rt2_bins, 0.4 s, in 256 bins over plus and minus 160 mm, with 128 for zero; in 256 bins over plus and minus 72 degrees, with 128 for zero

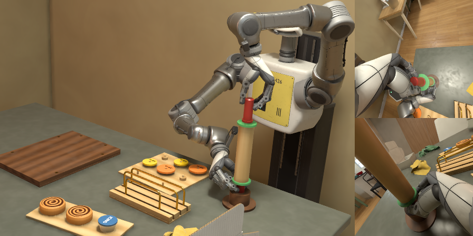R 621 338 63, -14 87 -47, 99 14 -3, 14, tips 15 27 134, 17 66 135, 7 49 68, -11 47 60. L 614 342 350, 28 -20 -94, 76 -55 34, 25, tips 15 -29 135, 26 -71 137, 7 -70 136, -11 -66 131. Base. Camera 1722 1374 822, -59 -73 -34, -79 61 5

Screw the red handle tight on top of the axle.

0 128 128 128 128 128 128 255 128 128 128 128 128 128 128 128 128 128 128 128 128 129 128 128 128 92 233 130 116 125 128 134 126 128 131 127 128 128 128 128 128 128
